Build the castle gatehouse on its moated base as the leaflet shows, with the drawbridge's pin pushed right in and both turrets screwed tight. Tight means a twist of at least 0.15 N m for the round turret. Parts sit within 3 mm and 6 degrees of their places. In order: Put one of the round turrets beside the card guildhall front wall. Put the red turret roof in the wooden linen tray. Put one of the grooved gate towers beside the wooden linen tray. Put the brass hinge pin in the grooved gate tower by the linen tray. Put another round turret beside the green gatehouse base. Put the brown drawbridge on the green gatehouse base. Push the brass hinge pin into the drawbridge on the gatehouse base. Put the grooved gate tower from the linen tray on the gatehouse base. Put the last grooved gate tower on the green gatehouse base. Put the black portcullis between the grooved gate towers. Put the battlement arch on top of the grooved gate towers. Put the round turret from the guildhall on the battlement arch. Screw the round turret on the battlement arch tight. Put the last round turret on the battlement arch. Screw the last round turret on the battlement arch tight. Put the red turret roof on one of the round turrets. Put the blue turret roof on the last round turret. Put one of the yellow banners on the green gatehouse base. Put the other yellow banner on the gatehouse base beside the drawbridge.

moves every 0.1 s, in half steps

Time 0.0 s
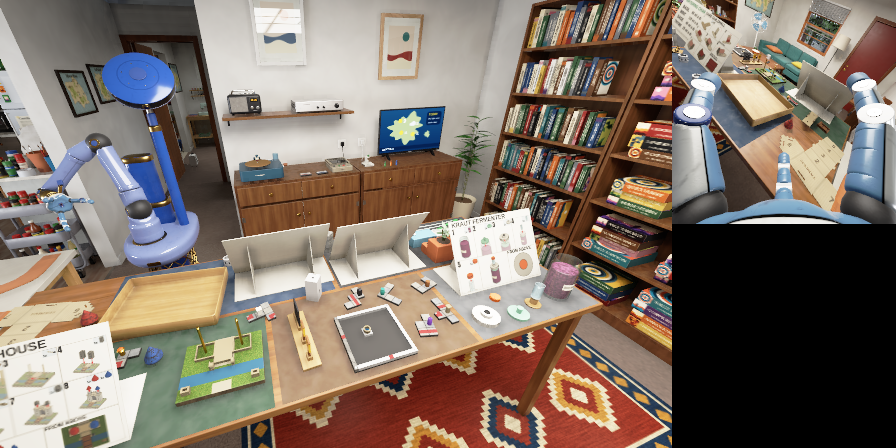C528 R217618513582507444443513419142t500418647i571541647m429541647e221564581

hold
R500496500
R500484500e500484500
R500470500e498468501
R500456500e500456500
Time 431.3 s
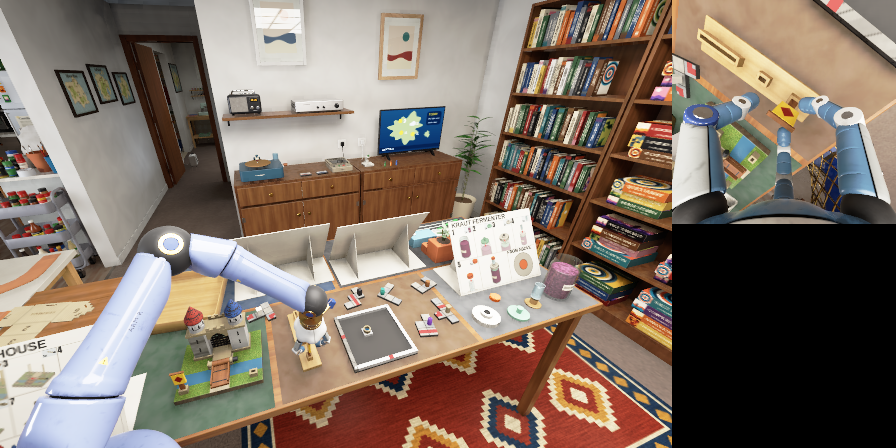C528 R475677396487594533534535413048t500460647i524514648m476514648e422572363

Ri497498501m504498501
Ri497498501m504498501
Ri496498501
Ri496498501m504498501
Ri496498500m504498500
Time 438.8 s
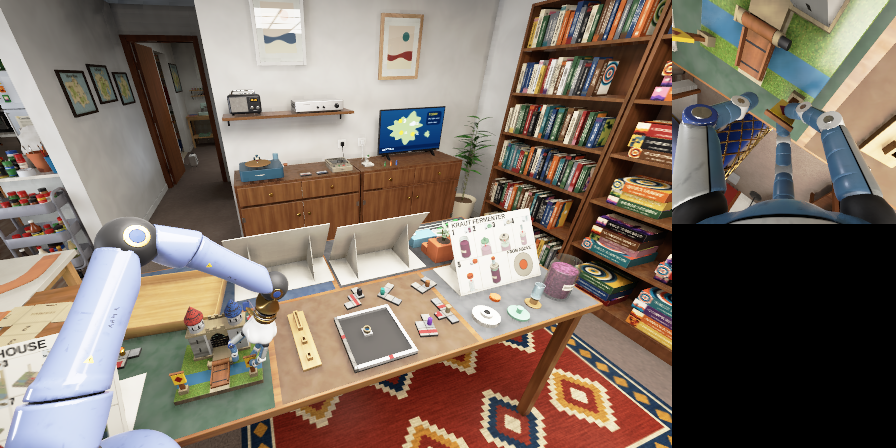C528 R435676381465593487591537519025t500459647i510504647m491504647e408565360

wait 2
Ri497500499m503500499
Ri499500500m501500500
Ri501500500m499500500
Rt500498500i501501500m499501500
Rt500497500i502502500m498502500
Rt500496500i502502500m498502500
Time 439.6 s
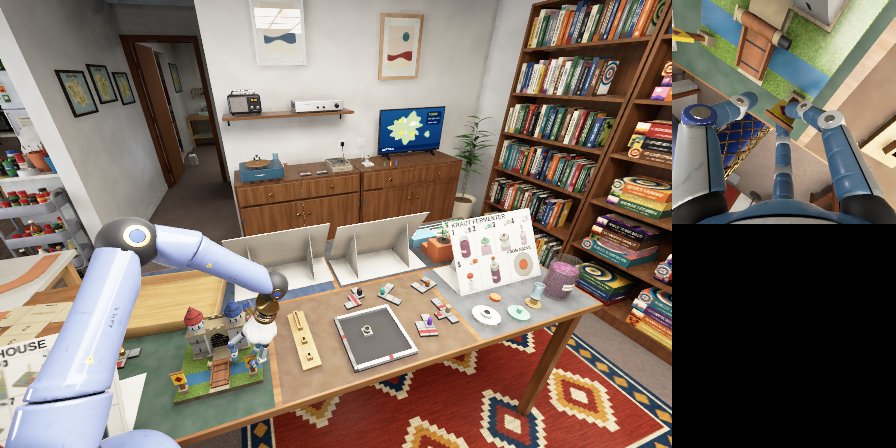C528 R435676381465593487591537519028t500458647i511504647m490505648e408565360

Rt500494500i506504500m494504500
Rt500490500i515510500m486509499
Rt500489500i521514500m480512499
Rt500493500i519513500m479512499
Rt500499500
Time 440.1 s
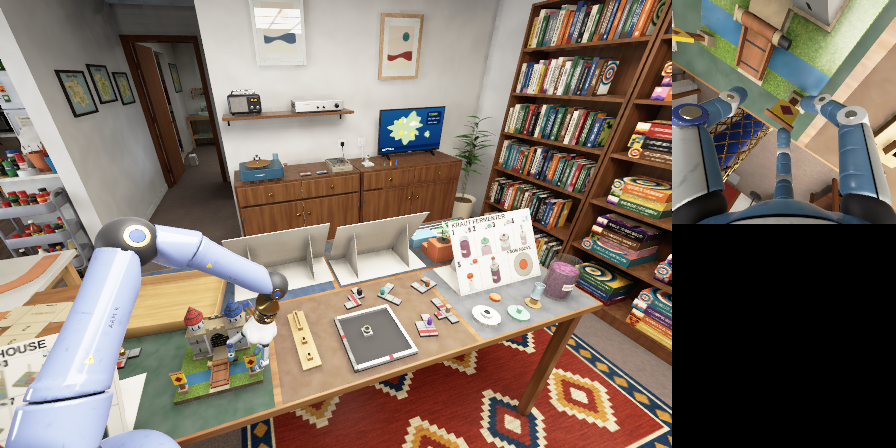C528 R435676381465593487591537519064t500445647i529517647m472516647e408565360

Rt500502500m492505500
Rt500504500
Rt500504500
Rt500505500
Rt500505500
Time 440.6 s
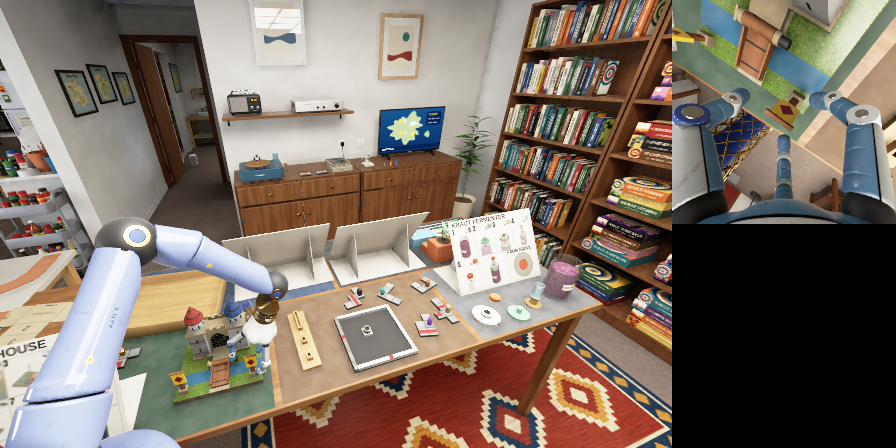C528 R435676381465593487591537519072t500450647i535520647m464521647e408565360

Rt500505500
Rt500505500
Rt500505500
Rt500504500
Rt500503500
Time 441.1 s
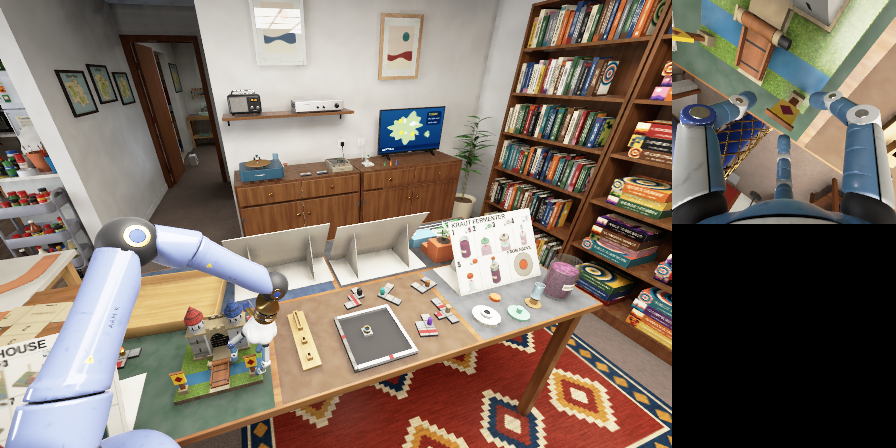C528 R435676381465593487591537519067t500458647i535520647m464521647e408565360

hold
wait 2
R502500503
R502486503
R502472503
R501464504e475464471
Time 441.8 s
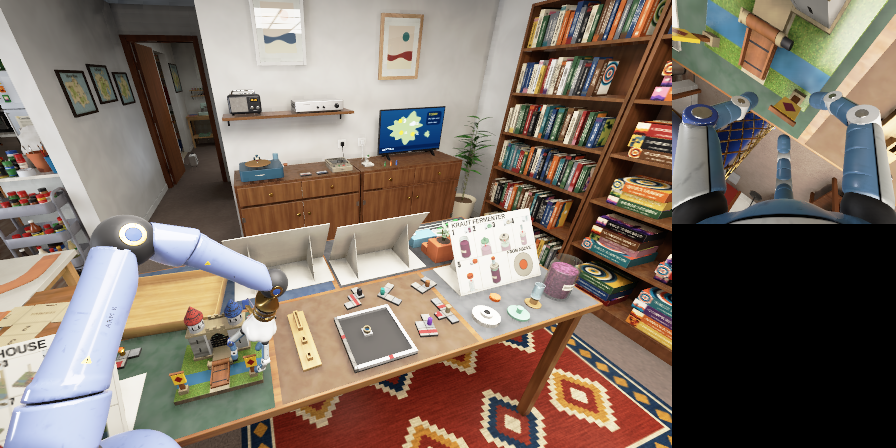C528 R435673381465593487591537520066t500459647i535520647m464521647e408563359

R502464506
R504478505
hold
R502502503
hold
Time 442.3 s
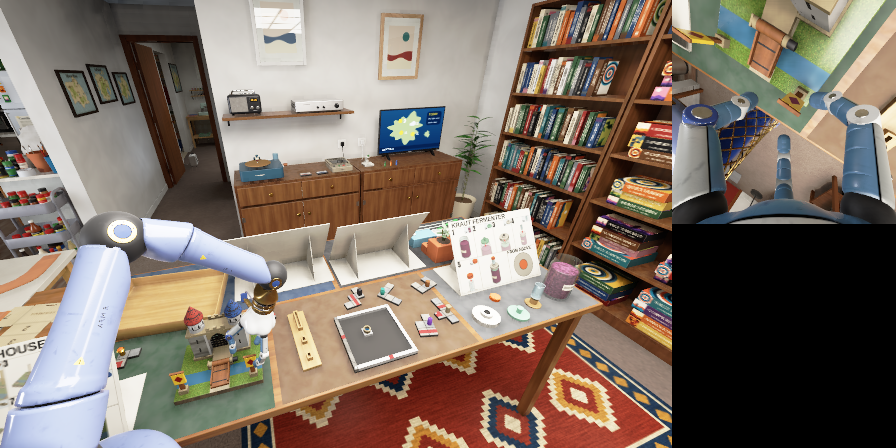C528 R435667381465593487591537520066t500459647i535520647m464521647e406561357

hold
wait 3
R504484505t500495500i505503500m495503500
R504464502t500489500i510506500m491506500
R506444488t500487500i512507500m489507500
R510434473
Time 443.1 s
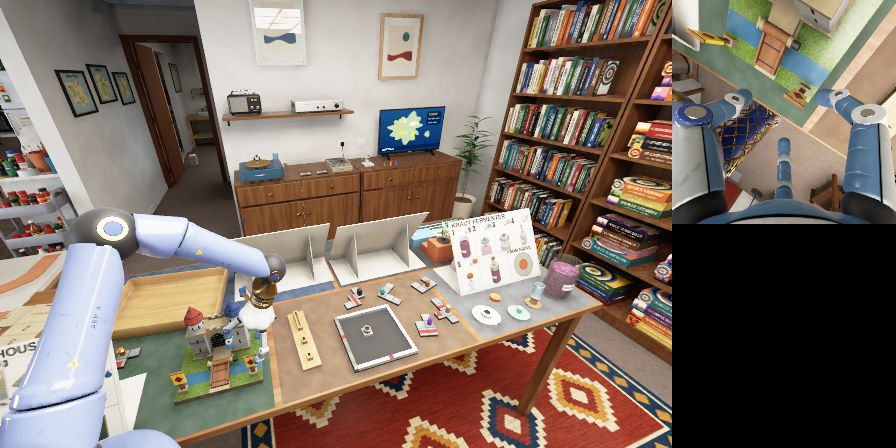C528 R436660380465593487591537520084t500450647i543525647m457525647e406556353

R515434456498500501500
R520442447m498501500
R518456451
R513470465498500501500
R508486484
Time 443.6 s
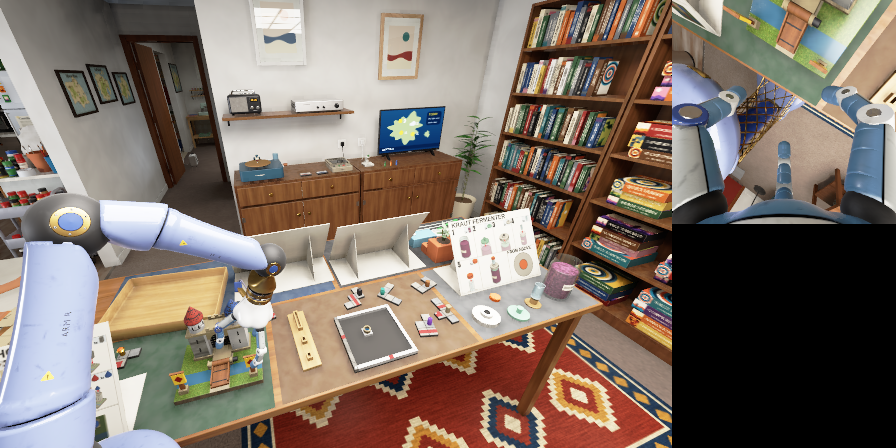C528 R439646368465593488591537520094t500445647i547528647m453528647e407546341

R506496498
hold
hold
hold
hold
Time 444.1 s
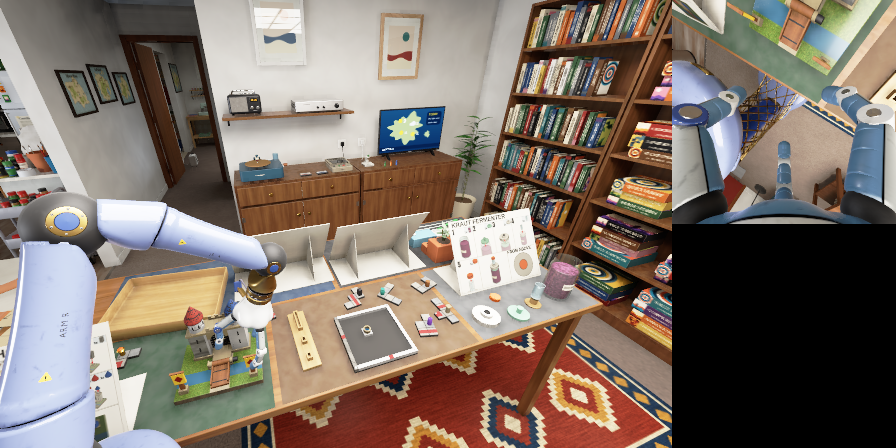C528 R439645367465593487591537519094t500445647i548528647m453528647e407545341

hold
R504502505
hold
hold
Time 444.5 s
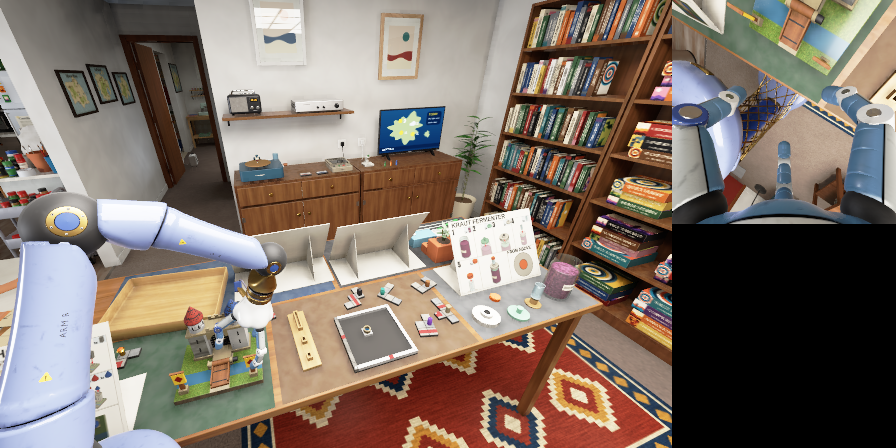C528 R440645367465593487591537519094t500445647i548528647m453528647e407545341

hold
hold
hold
hold
hold
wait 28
done
